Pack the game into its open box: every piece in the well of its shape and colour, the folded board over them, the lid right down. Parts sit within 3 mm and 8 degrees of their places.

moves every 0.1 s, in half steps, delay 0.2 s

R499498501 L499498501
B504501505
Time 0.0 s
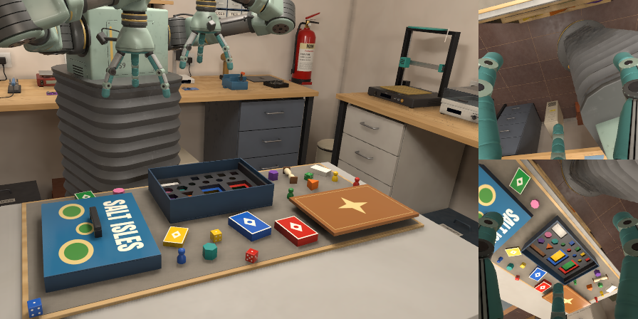C521 R440554506500600500570500571142t500418647i571541647m429541647e391514460 L476545570500600501430500428142t500582647i571459647m429459647e532508604

B513503518
B525506534
B535508548
B541510555
B541510555
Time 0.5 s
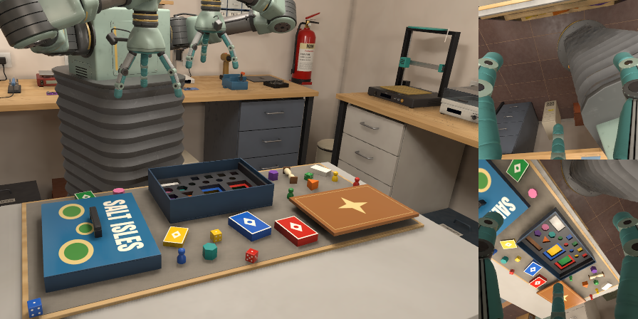C521 R450554506500600500565500576142t500418647i571541647m429541647e402514457 L482545572500600501435501424142t500582647i571459647m429459647e536509608

B535509547
B525506534
B512503517
hold
hold
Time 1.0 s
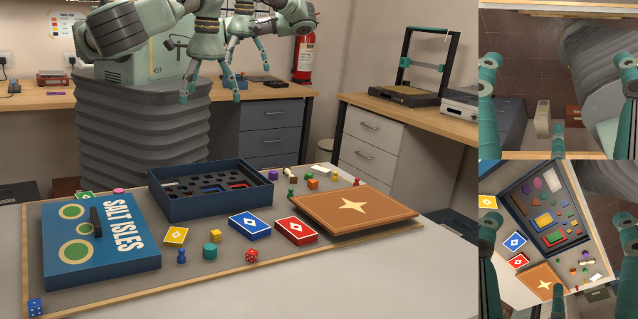C521 R483555506499600500552500586142t500418647i571541647m429541647e443514450 L504546577499600500449500414142t500582647i571459647m429459647e549508622

hold
L504500496
hold
hold
hold
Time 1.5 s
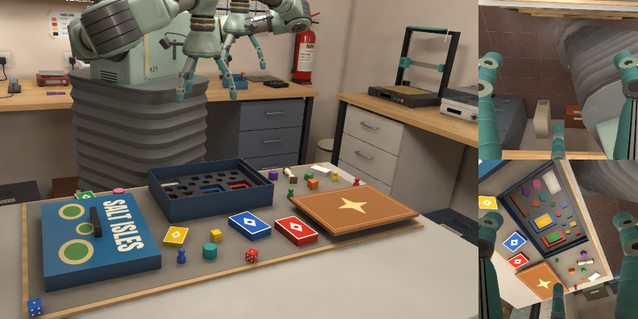C521 R481554506500600500552500586142t500418647i571541647m429541647e445514450 L501545577500600501449500414142t500582647i571459647m429459647e549508623

hold
hold
hold
hold
hold
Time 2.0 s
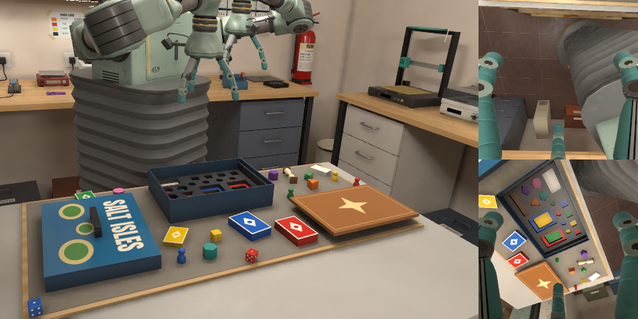C521 R481554507499600500552500586142t500418647i571541647m429541647e445514450 L502545577499600500449500414142t500582647i571459647m429459647e549508623

R510510477500486500500t500502500i498499500m502499500 L520516486500506500500t500497500i498501500m502501500
R521524452500470500500t500511500i491495500m509495500 L542534474500512500500t500489500i490506500m510506500
R535540419500448500500t500512500i490494500m510494500 L568556454500518500500t500488500i490506500m510506500
R544550400500432500500t500510500i491495500m509495500 L585570444500524500500t500490500i490506500m510506500
R546554391499420499500t500507499i491495499m509495499 L594578437499530499500t500493500i491505500m509505500
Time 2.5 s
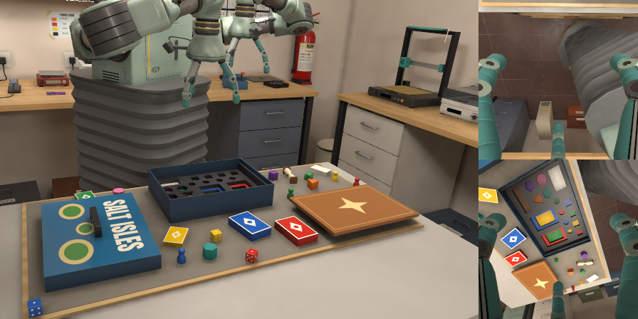C521 R484557502499600501543500590135t500425647i565538647m435538647e443515449 L506548575499600501446500416134t500575647i565463647m435462647e549510624

R547554394499414499500t500506500i491495500m509495500 L598582435499536499500t500494500i490505500m510506500
R544550400499412499500t500505500i491495500m509495500 L600584436499538499500t500495500i490505500m510505500
R542548406499412499500t500506500i490494500m510494500 L600586436499540499500t500494500i491506500m510505500
R539548409499412499500t500507500i490494500m510494500 L599588438498540496500t500493500i490506500m510506500
R538548413499410499500t500508500i490494500m510494500 L597590437498542496500t500492500i490506500m510506500
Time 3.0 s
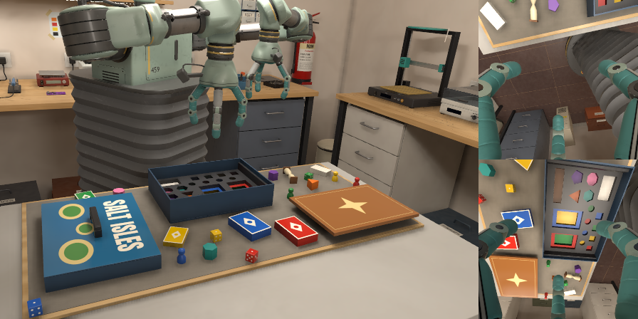C521 R494568481499600501489499599106t500436647i552530647m448530647e434517445 L525565562499600501428500430104t500564647i551470647m449471647e551517626

R538548413499410499500t500508500i490494500m510494500 L594592437497542497500t500492500i490506500m510506500
R538550416499410499500t500508500i490494500m510494500 L593596438499540499500t500492500i490506500m510506500e502554453
R538552416499412499500t500508500i490494500m510494500 L590598441499538499500t500492500i490506500m510506500
R538552416499412499500t500508500i489494500m511494500 L588604444499536499500t500492500i489506500m511506500
R538556416499412499500t500511500i489494500m511494500 L581610449499534499500t500489500i489506500m511506500
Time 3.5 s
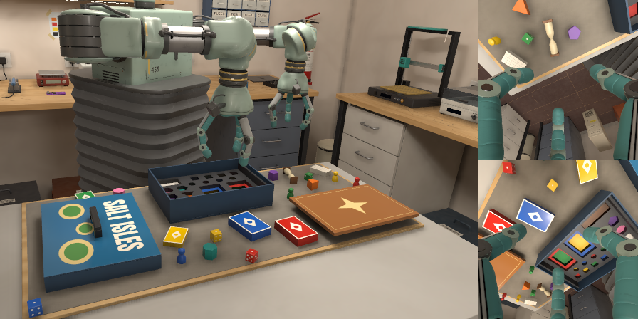C521 R502578463499600501433499574076t500448647i537521647m463521647e433518445 L545584549499600501412500453075t500552647i537479647m464479647e551524620

R538560413499412499500t500512500i489494500m511494500 L571612454499530499500t500488500i489506500m511507500
R539566411499412499500t500512500i494496500m506496500 L553602464499520499500t500488500i495503500m505503500
R540574410499412499500t500512500i495497500m505497500 L534588477499512499500t500487500i495503500m505503500
R540586410499414499500t500512500i496498500m504498500 L516556488t500487500
R538596416499420499500t500501499i497498499m503498499 L504528496t500497499i494503498m506503498
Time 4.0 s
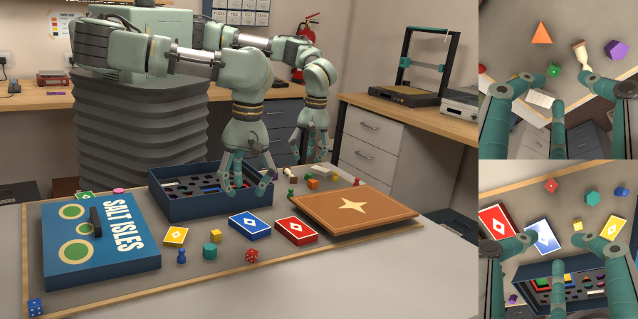C521 R510591445499600500403499523044t500464647i523513647m477513647e439522446 L560606539499600501404500472043t500535647i523486647m477487647e550536609

R528594436499442499500t500504498i492496497m508496497 Lt500497498i493504497m507504497
R518580459499466499500t500503500i499500500m501499500 Lt500497500i500500499m500500499
R506552481t500506500i496498499m504498499 Li502499501m498499501
Rt500504500i497498499m503498499
R500506500499498499500t500502501i502501501m498501501 Lm498499501
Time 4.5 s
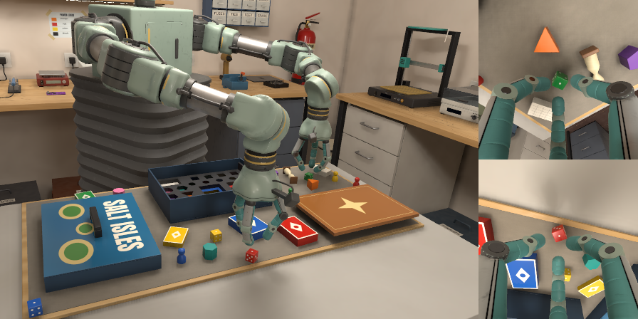C521 R517609430499600501402500480029t500473646i518511646m482510646e450533452 L561612538500600500404500474029t500526646i518489645m482490645e549540607

hold
hold
R497496503t500501500 L500498503
hold
hold
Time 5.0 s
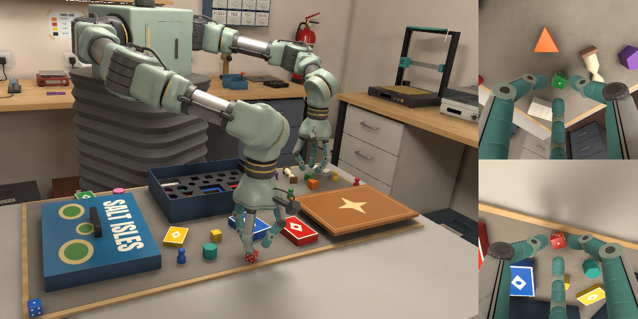C521 R517612430500600500402500478030t500476647i519511647m481511647e451535453 L561611538500600500404500473031t500524647i520488647m480488647e549540607

L497496503
hold
hold
L499496504
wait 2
R497506506 L497508503500496500500
R499516507500502500500 L499520501500492500500
R499526507 L499528501500492500500
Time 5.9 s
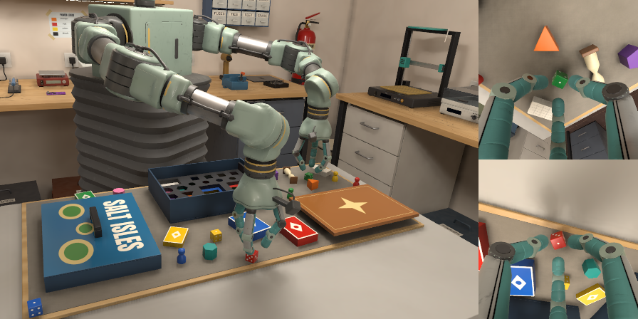C521 R517612430500600500402500478030t500477647i520512647m480511647e451535452 L561611538500600500404500473031t500524647i520488647m480488647e549540607

R499526504 L500528503
R499518504 L499518504
hold
R496500504 L497502503
hold
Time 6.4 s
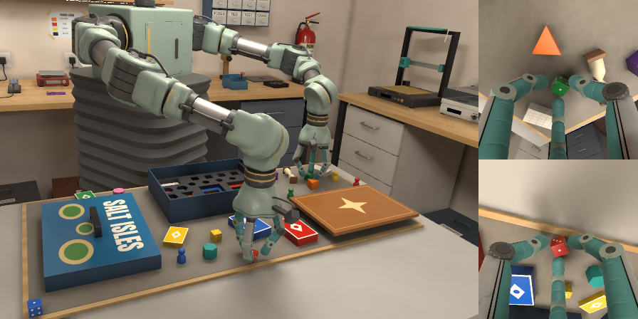C521 R517616430500600500402500479030t500477647i520512647m480511647e452538453 L561616538500600500405500470031t500524647i520488647m480488647e549543607

hold
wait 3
R497494506 L499496501
R496492507
hold
hold
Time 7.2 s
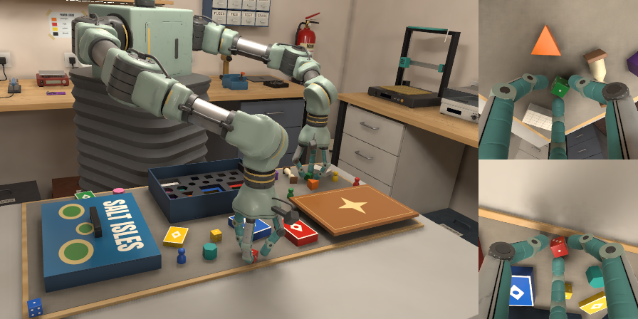C521 R517617430500600500402500479030t500477647i520512647m480511647e452538453 L561617538500600500405500470031t500524647i520488647m480488647e548544607

hold
Rt500502500i498499500m502499500
Rt500506500i495497500m505497500
hold
Rt500506500i495497500m505497500
Rt500503498i496497498m504498498
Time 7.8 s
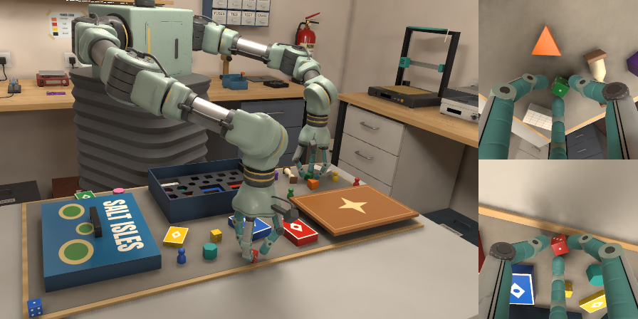C521 R517616431500600500402500479026t500479647i518511647m482511647e452538453 L561617538500600500405500470031t500524647i520488647m480488647e548543607

Rt500504498i494496497m506497497
Rt500504497i494496496
R496478510500498500500i495497497m505497497
R494450519
R491424546500490497500
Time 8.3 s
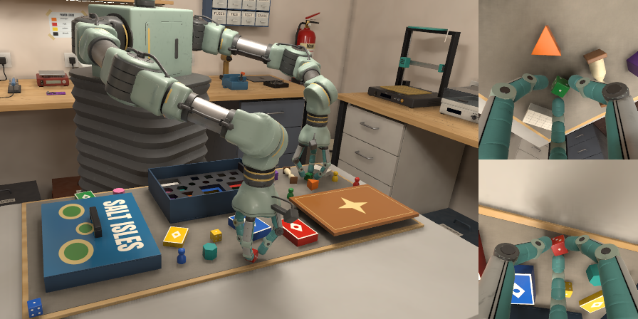C521 R517616431500600500402500479020t500482647i515509647m485509647e452538453 L561617538500600500405500470031t500524647i520488647m480488647e548543607

R486416576503480494500
R482424607504470493500
R477438624505464491500
R478456636507460490500
R477468640508456488500
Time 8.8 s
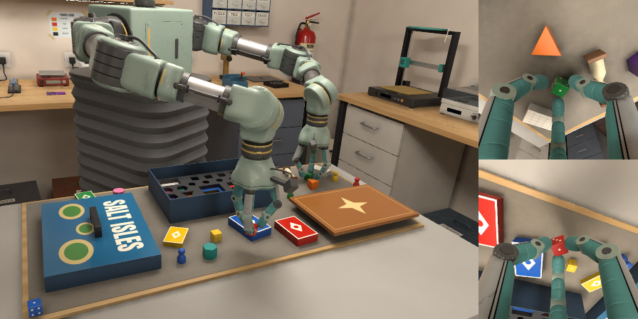C521 R516604440502600501405503470020t500482646i516509646m485509646e445529449 L561617538500600500405500470031t500524647i520488647m480488647e548543607

R477480640509454490500
R478486639509454490500
R478492639509454490500
R478496639511452491500
R478498639512452492500
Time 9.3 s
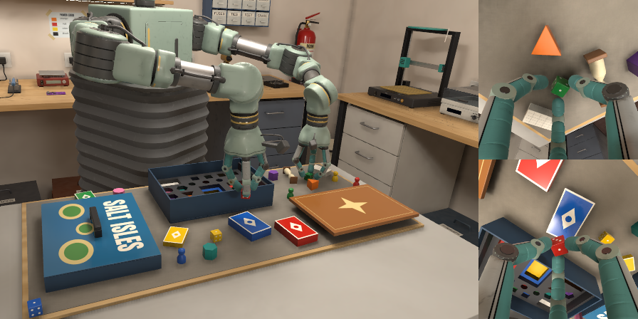C521 R512598468509599507418511444020t500482646i516509646m485509646e439526446 L561617538500600500405500470031t500524647i520488647m480488647e548544606

R478500639512452492500
R479504640512454492500
R478508641511458494500
R478514641512460495500
R478520639511464497500
